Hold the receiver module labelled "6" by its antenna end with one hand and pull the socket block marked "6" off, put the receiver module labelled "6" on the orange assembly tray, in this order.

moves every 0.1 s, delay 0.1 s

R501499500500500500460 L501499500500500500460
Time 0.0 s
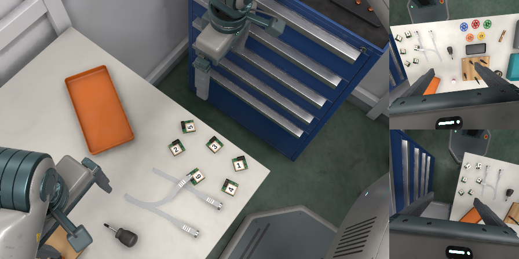C567 R516677359500600500442500418128e577629415 L451673279500600500443500418128e448625197

R500503496500505500460e498498499 L504502501502497498460
R499509490500512500460e496491497 L507507504504492496460
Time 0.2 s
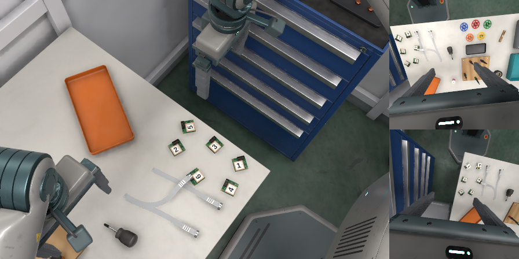C567 R516677359500600500442500418108e577629415 L451673279500600500443500418108e448625197

R497518480500522500460e490490494 L513515507508484491460
R494526472500533500460 L518523510511476486460
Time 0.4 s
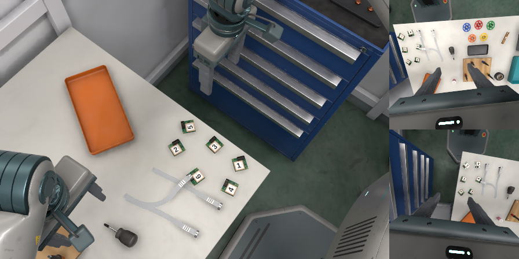C567 R516679357500600500436500423074e576628415 L452675280503600503447504415070e448626196

R492533466500540500487 L522528513512471482485
R491536464500544500500 L523529514512469480500
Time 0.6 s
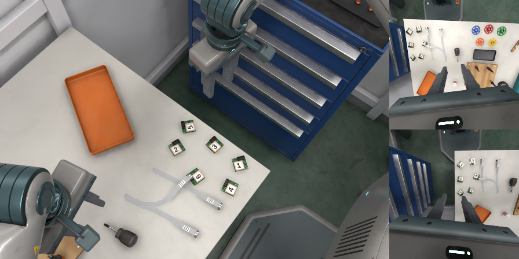C567 R515684352500600500422500437046e574626413 L455679282510599510461513409040e448629193

R492538463500545501500 L524529515511469477500
R493538464500545501500 L524528516510469476500
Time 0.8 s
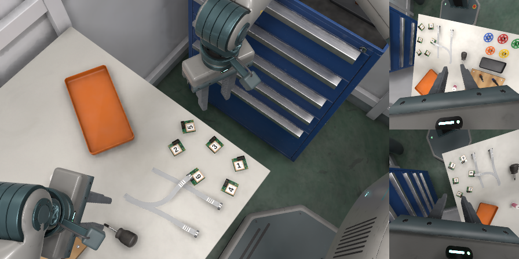C567 R513690346501600500409501459046e569628411 L459684285519596519480523405040e449634189

R493539465500545501500 L524528516509470474500
R493539466500546501500 L524527516508471473500
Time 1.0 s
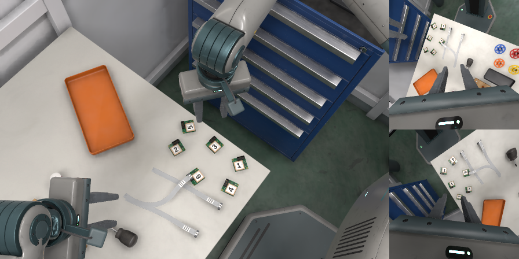C567 R511697340500600501401501484046e563631408 L463689287528591529501530405040e450639185

R493541467500546500500e472522481 L524527515506472471500e509526480
R493541468499546501500 L524527515505473470500
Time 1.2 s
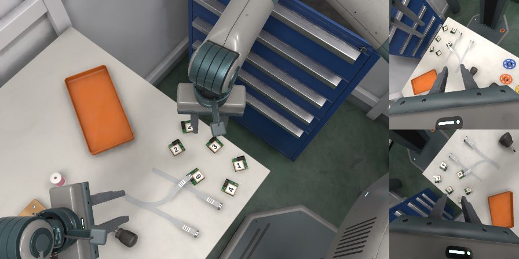C567 R510704334500600501401500511046e558634405 L466694290537585538522532408040e451644181

R494542469499545501500 L523526515503475468500
R494543471500545501500 L523526516502476467500
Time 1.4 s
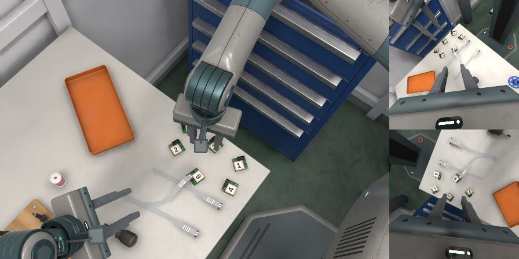C567 R508711329501600501407500537046e553638401 L470699292544577546541529413040e453648178

R495542475500542501500 L521524516501479468500
R496541479500536500500 L519521514500482471500
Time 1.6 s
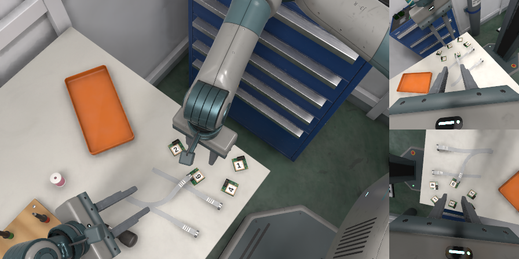C567 R507718324501600501420500560046e549643398 L474703295552567554557520420040e454652176

R498536485500526501500 L515516511500487477500
R499530491 L513511509500491482500
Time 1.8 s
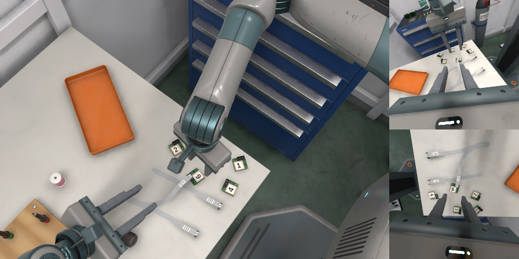C567 R506725320501600500434500575046e546648395 L477707297556558559567509427040e455657175

R500521495 L508507506500494489500
L505503504500497494500
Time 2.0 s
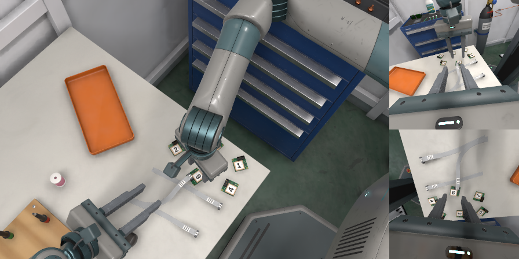C567 R506730319500600501440500580046e545653393 L478709299559552562571502430040e456660174

hold
hold
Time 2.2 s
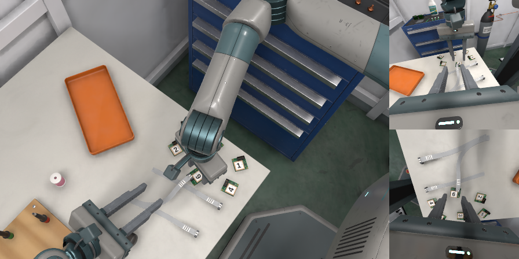C567 R506732319500600501440500580046e545655393 L479710299560550563573500431040e456662174

R502499500499500500500
hold
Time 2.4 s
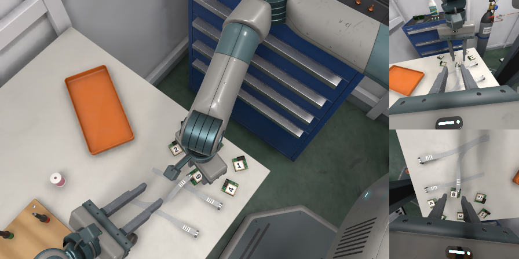C567 R506732318500600501440500580046e545655393 L479710299560550563573500431040e456662175

hold
hold
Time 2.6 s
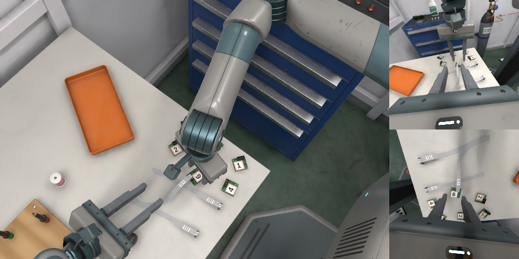C567 R506732319500600500440500580046e545655393 L479710299560550563573500431040e456662175

hold
L503498500
R502499501
L503498500
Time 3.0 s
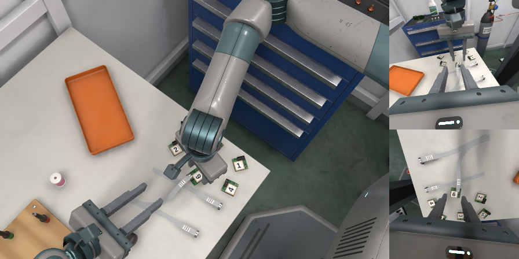C567 R506732318500600500440500580046e545655393 L479710299560550563573500431040e456662175

hold
R502499500
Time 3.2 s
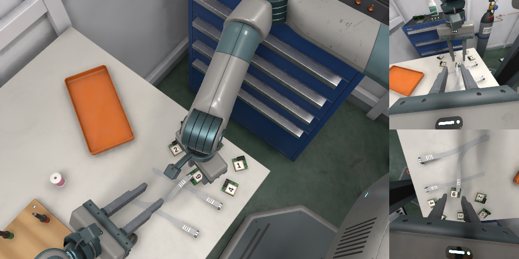C567 R506732319500600500440500580046e545655393 L479709299560550563573500431040e456662174

hold
hold
R502503500500500500487
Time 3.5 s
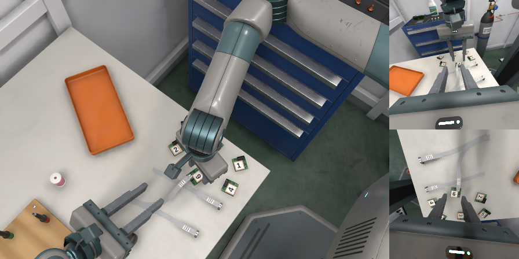C567 R506732319500600500440500580046e545655393 L479709299560550563573500431040e456662174

R503508500
R503513500
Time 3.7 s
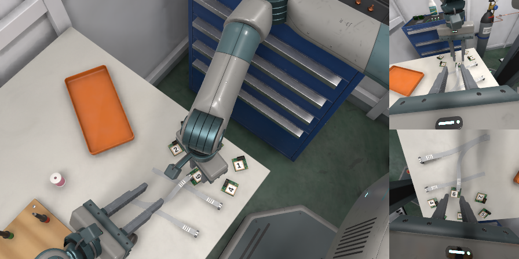C567 R506733319500600500440500580033e545655393 L479709299560550563573500431040e456662174

R502516500
R501515500
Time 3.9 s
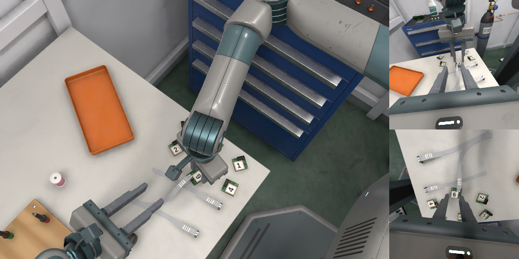C567 R507735319501600500440500580033e545657393 L479709299560550563573500431040e456662174

R501512500e499505498
R501508500
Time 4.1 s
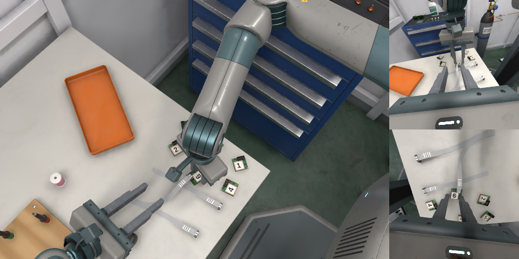C567 R506738319500600500440500580033e546659393 L479709299560550563573500431040e456662174

R501505500
hold
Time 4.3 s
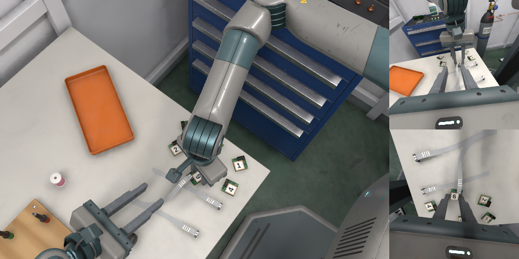C567 R506739319501600500440500580033e545659393 L479709299560550563573500431040e456662174

hold
R501501501500500500467
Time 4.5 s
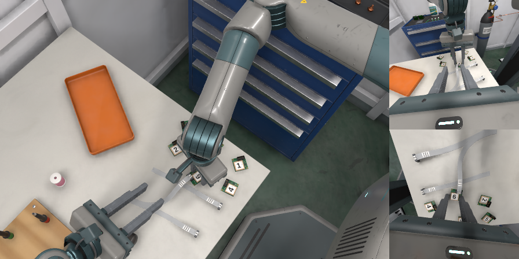C567 R506739319500600500440500580033e545659393 L479709299560550563573500431040e456662174

hold
hold
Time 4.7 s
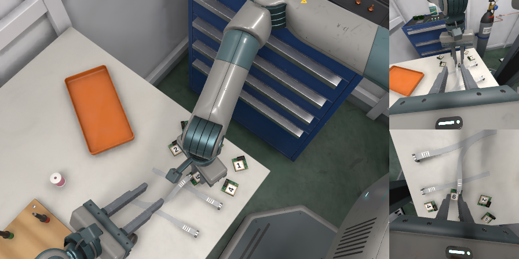C567 R506739319500600500440500580024e545659393 L479709299560550563573500431040e456662174

R502501500
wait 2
R502496500 L506501506
R502491501 L512503512e495501511
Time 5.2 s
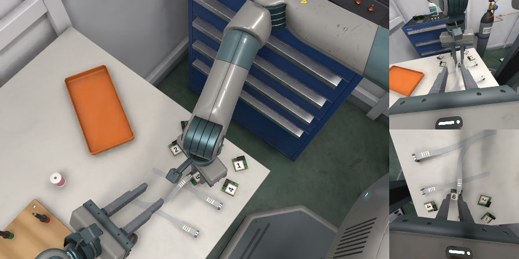C567 R506739319500600500440500580024e545659393 L479709299560550563573500431040e456662174

R501485502498498503500 L521507521
R500482503495495506500 L528510528
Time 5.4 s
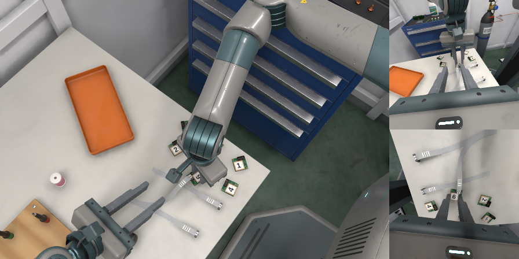C567 R506739319500600500440500580024e545658393 L481710301560550563573500431040e456663176

R500480505492492509500 L533513532
R501479508490491510500 L534514533
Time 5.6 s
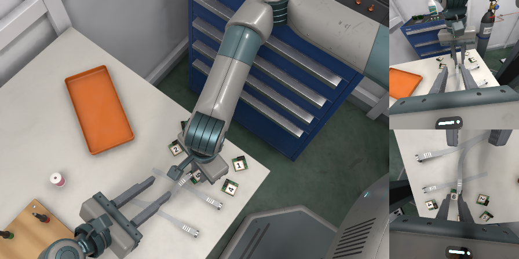C567 R506736319498600498438500579024e547657395 L485712305560550563573500431040e454663179

R501481510490491511500 L531514531
R501485511491491510500 L526512527
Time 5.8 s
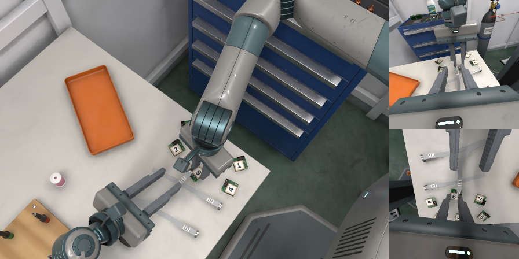C567 R506733320492599492434501575024e552656399 L490714311560550563573499431040e453666185

R501490510493493508500 L520510520
R501494508495495506500 L515507514
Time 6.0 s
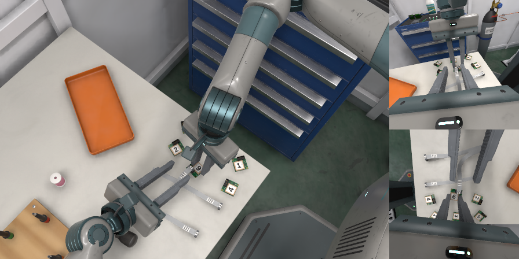C567 R506730322487598486430501572024e558656404 L495717316560550563572499431040e452668190

R501497505 L509504508e498502511
Le498499506
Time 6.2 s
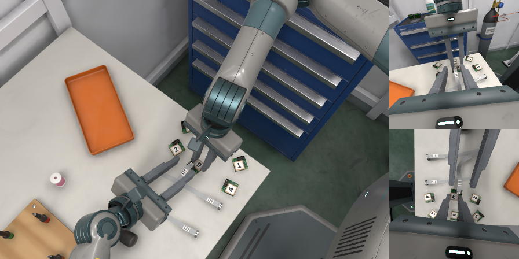C567 R506729324484597483428500569024e562657407 L497718318560550563573499431040e451669192

L502500501
hold
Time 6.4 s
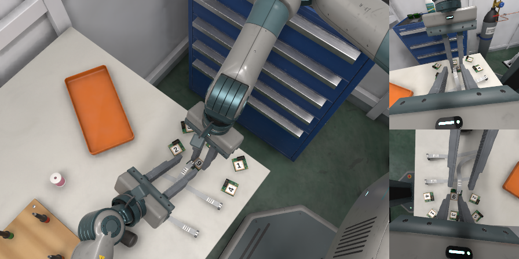C567 R506729324483597481427500569024e563657408 L498719319560550563573500431040e451669194

hold
hold
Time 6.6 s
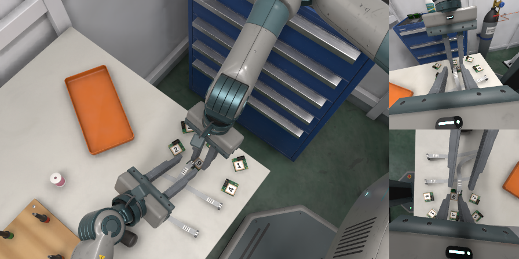C567 R506729324483597481427500569024e564657408 L498719319560550563573500431040e451668194

L504502503500500500487
L508504507
L511507510
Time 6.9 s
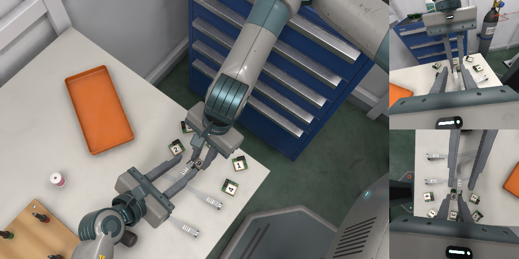C567 R506729324483597481427500569024e564657408 L498719319560550563573500431027e451668194

L511507510501500500500
L509506508
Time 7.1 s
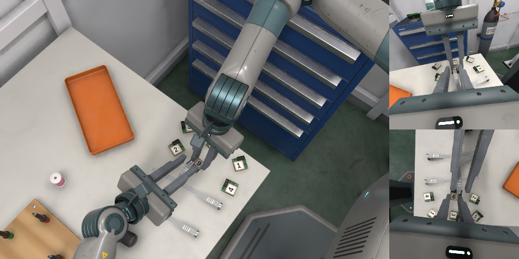C567 R506729324483597482427500569024e564657408 L500720321560550563573500431027e450669196

L507503506
hold
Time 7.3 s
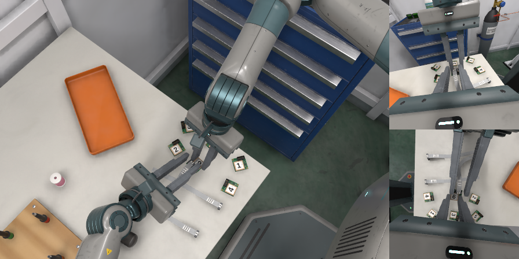C567 R506729324483597481427500569024e563657408 L502721323560549563572500431027e450671197

L503500502
hold
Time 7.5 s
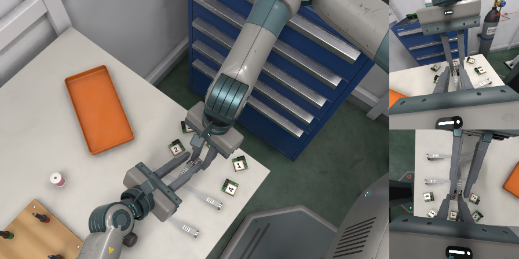C567 R506729324483597482427500569024e563657408 L502722323560549563573500431027e450671198

L501500500500500500473
hold
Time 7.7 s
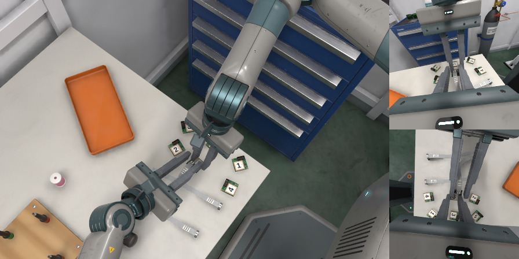C567 R506729324483597482427500569024e563657408 L502722324560549563573500431027e450671199

hold
L501499500
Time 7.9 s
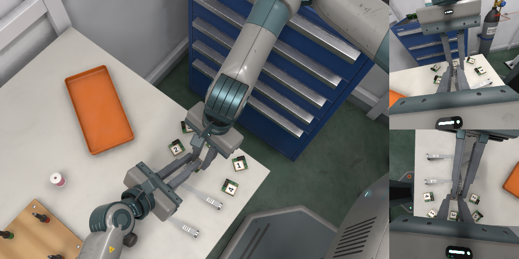C567 R506729324482597482427500569024e563657408 L502722324560549563572500431016e450671198

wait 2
L502497500
L502495501
L502493501
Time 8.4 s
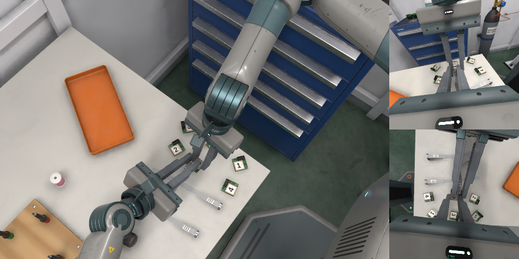C567 R506729324483597481427500569024e564657408 L502722324560549563573500431016e450671198

L502493501
L503493501
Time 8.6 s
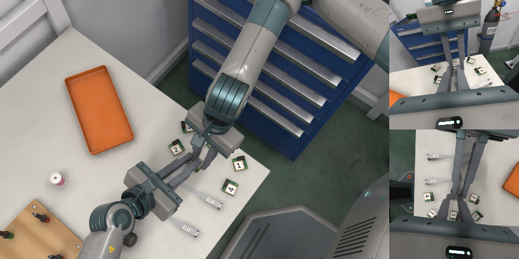C567 R506728324482597481427500569024e564657408 L502722324560550563573500431016e450671199

L503493501
L503493501
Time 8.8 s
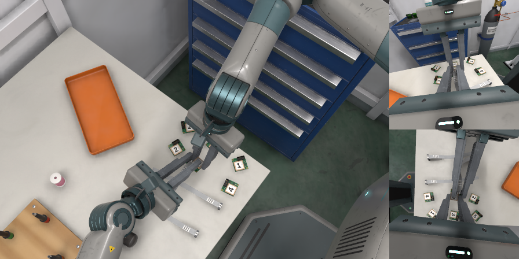C567 R506728324482596481427500569024e564657408 L502721324560550563573500431016e450670199

L502493501
L503492501
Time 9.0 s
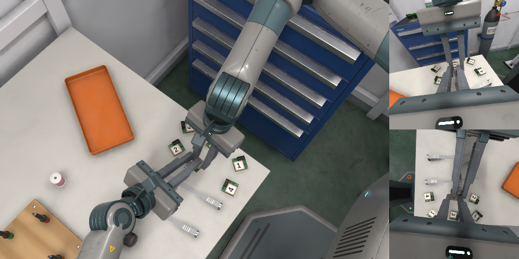C567 R506728324482596481427500569024e564656408 L503720324560550563573500431016e450670199

L502492501
L502493501
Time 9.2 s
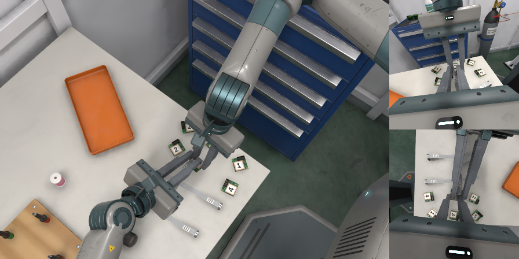C567 R506728324482597481427500569024e564657408 L503719324560549563573500431016e450669199

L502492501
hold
